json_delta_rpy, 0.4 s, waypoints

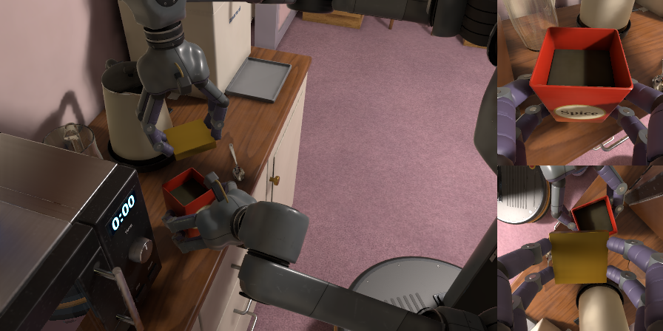R 654 -203 228, -8 12 -99, 98 19 -6, 70, tips 22 -45 176, 22 44 176, -22 45 176, -22 -45 176. L 664 -139 80, 41 -70 -58, -86 -51 0, 66, tips 22 43 175, 22 -42 175, -22 -43 175, -22 43 176. Camera 679 405 745, -16 -69 -71, -97 22 0

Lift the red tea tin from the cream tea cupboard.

{"right": {"position": {"x": 0.1, "y": 0.3, "z": -0.4}, "grip": 0.37, "thumb": {"thumb_x": 0.0, "thumb_y": 25.7, "thumb_z": -5.6}, "index": {"index_x": 0.0, "index_y": -37.0, "index_z": -10.0}, "middle": {"middle_x": 0.0, "middle_y": -37.4, "middle_z": -9.7}, "ring": {"ring_x": 0.0, "ring_y": 37.8, "ring_z": -9.7}}, "left": {"position": {"x": -7.9, "y": -42.8, "z": 23.0}, "rotation": {"roll": -0.3, "pitch": 0.1, "yaw": -14.7}, "grip": 0.34, "thumb": {"thumb_x": 0.0, "thumb_y": -26.0, "thumb_z": -6.6}, "index": {"index_x": 0.0, "index_y": 36.9, "index_z": -10.9}, "middle": {"middle_x": 0.0, "middle_y": 37.6, "middle_z": -10.7}, "ring": {"ring_x": 0.0, "ring_y": -37.3, "ring_z": -10.7}}}
